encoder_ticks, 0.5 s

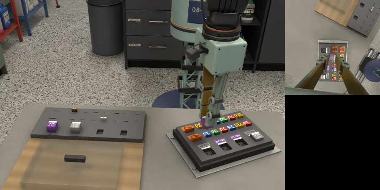R joints 3 62 69 -1 49 -111, 1009 -57 128, 0 -1 -100, -95 -31 0, 27. Torso joints 285. Base. Camera 1729 -198 659, -84 -5 -55, -6 100 0
2084,2759,2831,2041,2602,784,27,285,0,0,2048

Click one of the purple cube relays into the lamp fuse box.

2023,2782,2808,2048,2600,772,0,285,0,0,2048
